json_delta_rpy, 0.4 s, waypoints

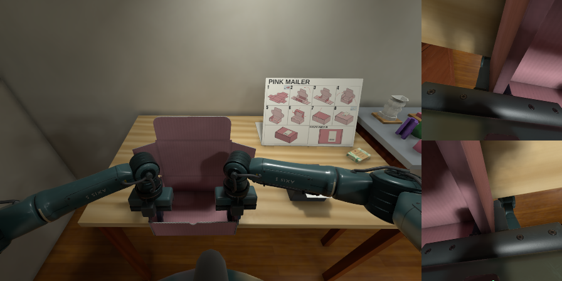R 386 -68 26, -18 0 -98, 4 -100 0, 10. L 383 163 25, -17 -1 -99, 0 -100 1, 9. Base. Head 0 40. Camera 114 0 574, 76 0 -64, 0 -100 0

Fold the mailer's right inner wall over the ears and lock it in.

{"right": {"position": {"x": 42.0, "y": -59.8, "z": 0.1}, "rotation": {"roll": -0.4, "pitch": 0.1, "yaw": 0.1}, "grip": 0.07}, "left": {"position": {"x": 40.2, "y": -53.8, "z": 2.1}, "rotation": {"roll": 0.0, "pitch": 0.4, "yaw": -0.2}, "grip": 0.06}, "base": {"forward": 0.0, "left": 0.2, "turn_left": 0.0}, "head": {"pan": 0.1, "tilt": 0.0}}
